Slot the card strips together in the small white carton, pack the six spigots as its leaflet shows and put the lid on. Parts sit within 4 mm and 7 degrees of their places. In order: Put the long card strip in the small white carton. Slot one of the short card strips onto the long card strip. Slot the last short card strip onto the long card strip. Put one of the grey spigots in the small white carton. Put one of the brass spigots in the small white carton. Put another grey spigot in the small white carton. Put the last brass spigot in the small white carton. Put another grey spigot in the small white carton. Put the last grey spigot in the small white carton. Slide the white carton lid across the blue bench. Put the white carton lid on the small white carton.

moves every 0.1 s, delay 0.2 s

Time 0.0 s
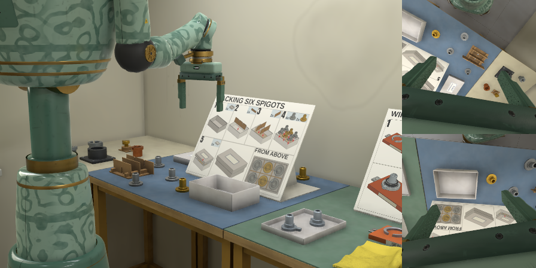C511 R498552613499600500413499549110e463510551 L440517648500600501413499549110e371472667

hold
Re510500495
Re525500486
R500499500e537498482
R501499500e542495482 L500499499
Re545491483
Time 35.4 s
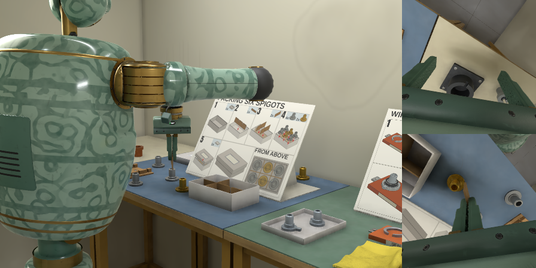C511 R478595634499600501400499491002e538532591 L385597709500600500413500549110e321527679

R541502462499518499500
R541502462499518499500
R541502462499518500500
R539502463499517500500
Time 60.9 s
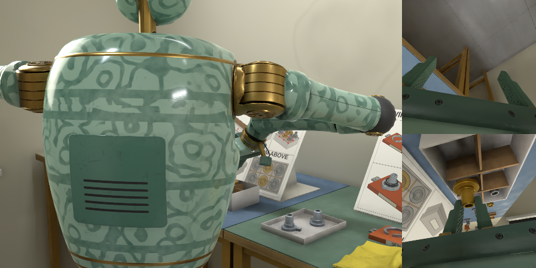C511 R519600617457579543429500429021e602547552 L400597635500600500401500515110e350527584

R500505500
R500505500
R500504500
R500504499
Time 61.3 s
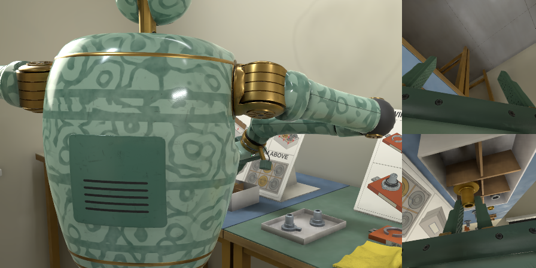C511 R519602617457579543430500429021e602548552 L400597635500600500401500515110e350527584

R500505499
R500505499
R500505500
R500505500
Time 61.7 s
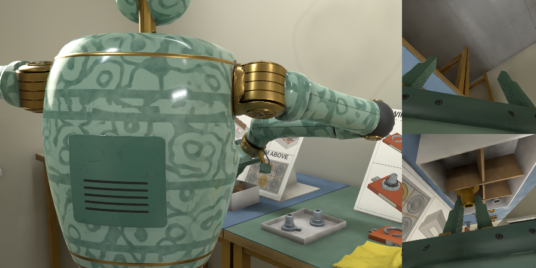C511 R519605617457579543429500429021e601549552 L400597635500600500401500515110e350527584

R500505499
R500505499
R500505500
R500505500
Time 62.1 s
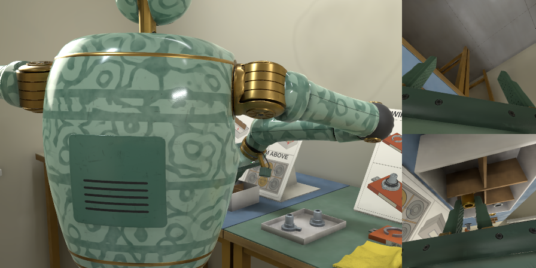C511 R519607617457579543429500429021e601550552 L400597635500600500401500515110e350527584

R500503499
R500501499
hold
hold
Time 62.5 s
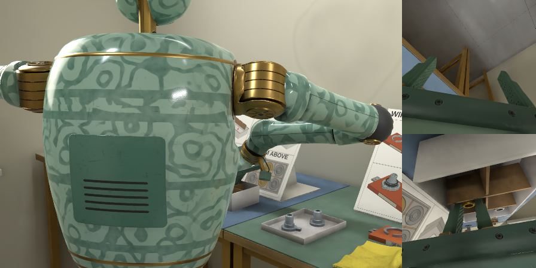C511 R519609617457579543429500429021e600552552 L400597635500600500401500515110e350527584

R500500500500500500510
R500500500500500500508
hold
hold
hold
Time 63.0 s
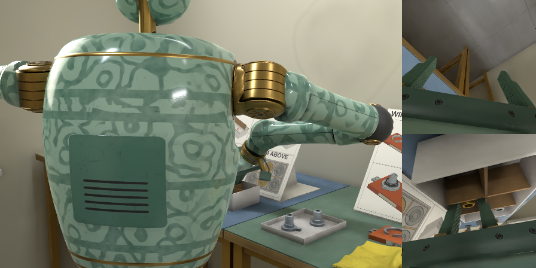C511 R519610617457579543429500429029e600552552 L400597635500600500401500515110e350527584

hold
R500489499 L505499494500497500500
R500479499e503487502 L511500488500494500500
R500473499497500498500 L517500481500491500500
R501474498493500494500 L521500477500489500500
R502483497490500491500 L521499476500489500500
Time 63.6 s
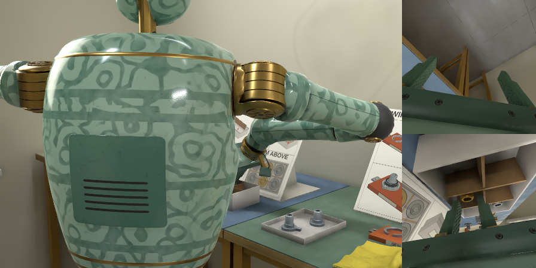C511 R519605617457579543429500429029e601549552 L402597633500600500401500510110e350527584

R502493497488500489500 L520499477500490500500
R502498497486500487500 L516500481500492500500
R503498497486500487500 L511500487499494500500
R503498497486500487500 L506500493
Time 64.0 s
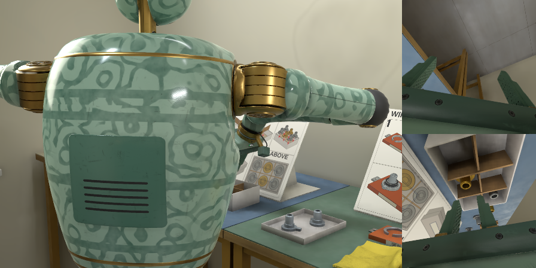C511 R519598616465587534429499429029e599542559 L410597625499600501400499496110e351526585

R503498496486500487500
R503498496487500487500
R502497497489500489500
R502498498492500491500
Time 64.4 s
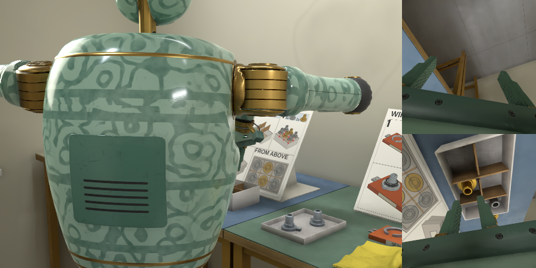C511 R521598614485598513429499429029e592536571 L414597620499600500401499489110e352526587

R502498498494500494500
R501499499496500497500
hold
hold
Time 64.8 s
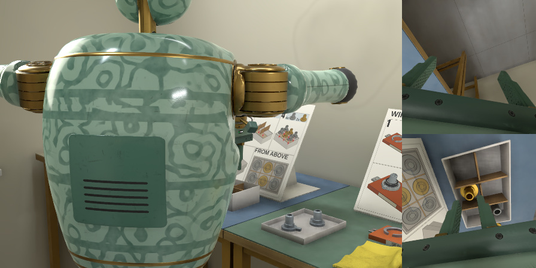C511 R522597614498600501429499429029e586531578 L414597620499600500401499489110e352526587

hold
hold
hold
R500500499 L500499499
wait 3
B500501498
B501505491
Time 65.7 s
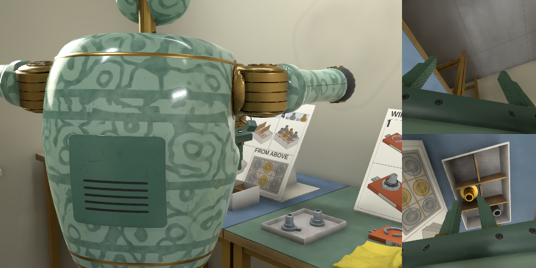C511 R522597613499600499429499429029e585531578 L414597620499600500401499489110e352526586

R499500500 B504512481
B506518471
B507524462
B509529452
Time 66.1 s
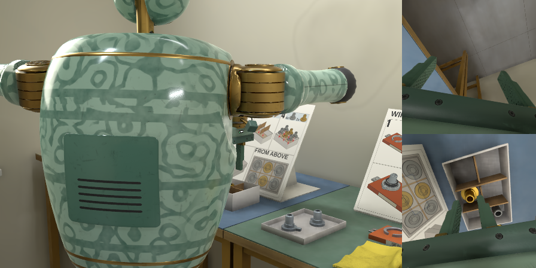C511 R523597613499600499427499431029e584531576 L415597623499600500400499492110e352526591

R500499499 B511534444
B513538437
B515542431
B516545426
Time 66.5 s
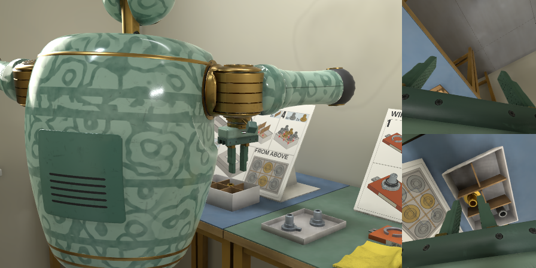C511 R525597610499600500417499444029e581531566 L421597637499600500400499508110e353526612

B516547423
B517549420
B518550418
B518550418
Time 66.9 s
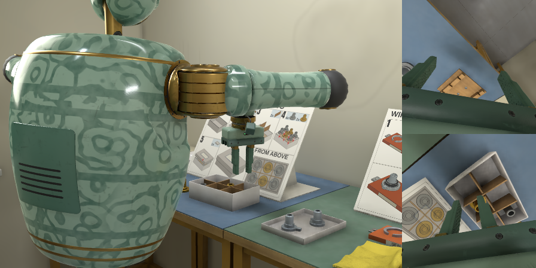C511 R528597607499600500408499461029e573531551 L431597653500600500404499527110e360526645

B518549420
B517547423
B515544427
B514541432
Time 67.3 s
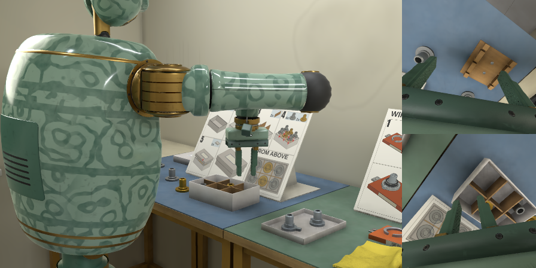C511 R530597601499600500401499487029e561531536 L449597672500600500415500552110e377526680

B513537439
B511533446
B509529454
B507523464
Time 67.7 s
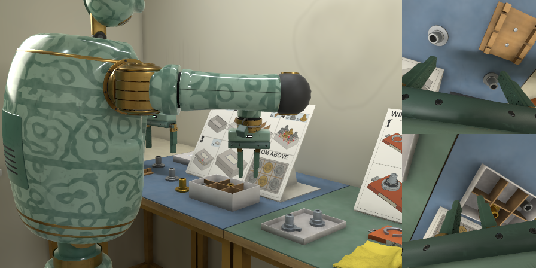C511 R531597597499600500400499507029e548531527 L466597682500600500426500568110e397526704

B505517473
B503510483
hold
hold
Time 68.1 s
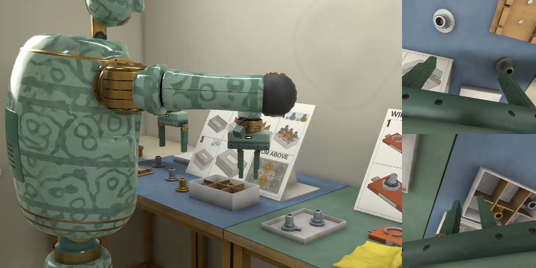C511 R531597595499600500401499517029e540531523 L474597686500600500433500575110e410526716

hold
hold
hold
L499502491500499500486
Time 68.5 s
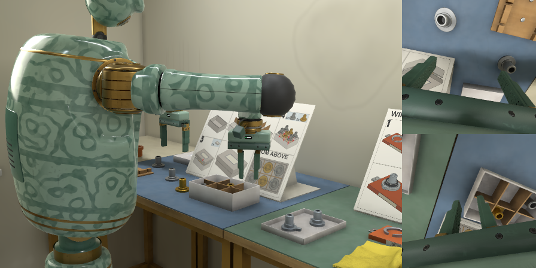C511 R531597594499600500401499517029e539531522 L475597686500600500434499575110e412526718

L498504480500498500460
L498506469501498500460
L498508462501497500460
L498511461500497500500
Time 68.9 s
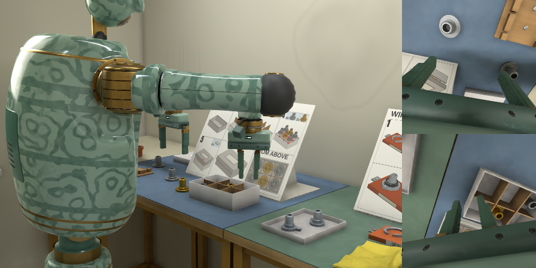C511 R531597594499600500401499517029e539531523 L475599681500600501432499574110e414526717

L498513465500497500460
L498515477500498500472
L499515489
L499510497
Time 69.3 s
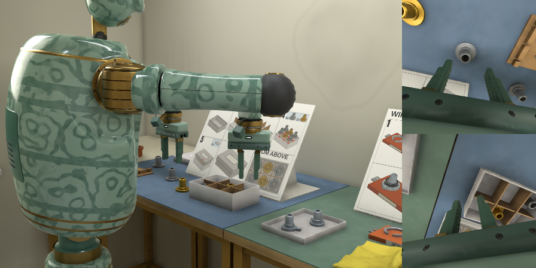C511 R531597594499600500401499517029e539531523 L475604665500600502429498571044e426528715

L499503499
hold
hold
hold
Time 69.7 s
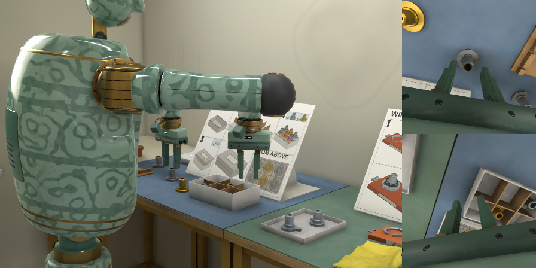C511 R531597594499600500401499517029e539531523 L474607663500600501429499571042e428531715

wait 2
L500504500
L501508500
L501510500
L500510499
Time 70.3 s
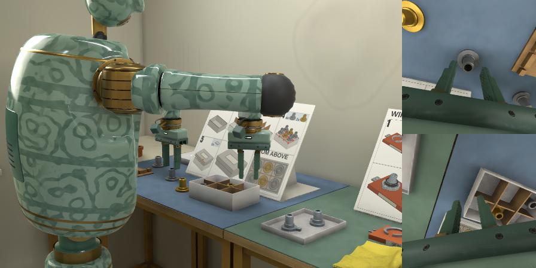C511 R531597594499600500401499517029e539531523 L474609663500600501429499571042e428531715

L500507499
L500503500
hold
L499500500
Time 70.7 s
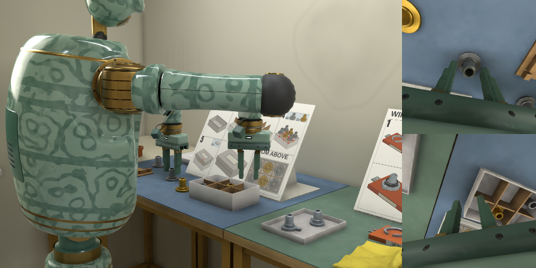C511 R531597594499600500401499517029e539531523 L475612663500600501429499571042e429533714

L499500500499500500470
hold
hold
hold
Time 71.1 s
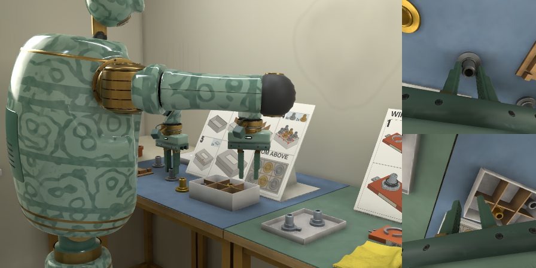C511 R531597594499600500401499517029e539531523 L475612664500600501429499571021e429534714

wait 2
L500489499
L500476498
L504465495
L509460489
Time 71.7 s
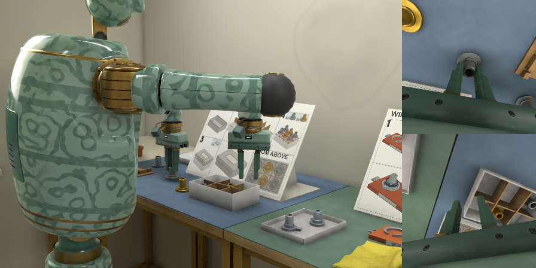C511 R532597594499600500401499517029e539531523 L475609663500600500429500571021e429533715

L520468478
L530482468
L536494462
L537499461500500500500
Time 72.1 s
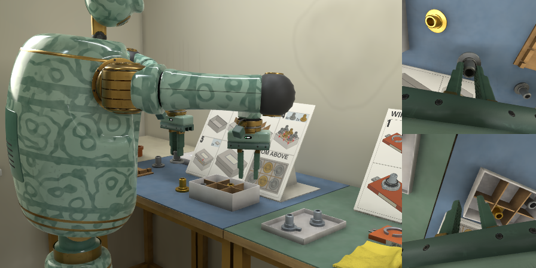C511 R531597594499600500401499517029e539531523 L479596659500600500429500571021e434524713

L537501461
L537501461
L535502463
L532502466
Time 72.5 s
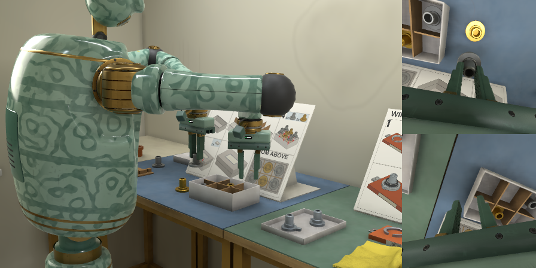C511 R531597594499600500401499517029e539531523 L498595641499600501429498571021e456521700

L524505475
L514507485
L506506493
hold
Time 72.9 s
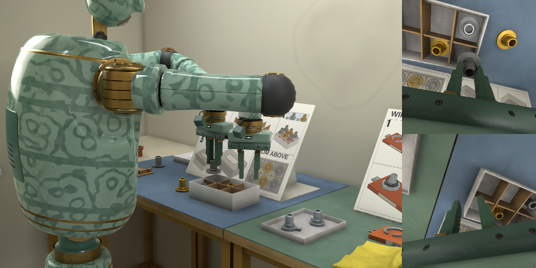C511 R532597594499600500401499517029e539531523 L510597628499600501429499571021e470523686

L500500500
hold
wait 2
L500501498
L500504497
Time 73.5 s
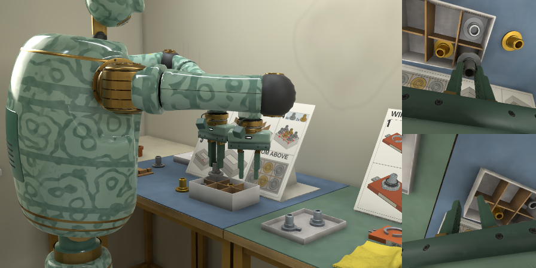C511 R531597594499600500401499517029e539531523 L511598627500600501429499571021e471524685

L500514498
L500523500
L500525500
L500523500
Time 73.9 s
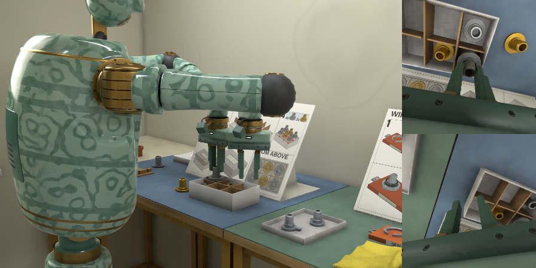C511 R531597594499600500401499517029e539531523 L511602626499600501429499571021e472526684

L499516500
L499509500
hold
L500501500
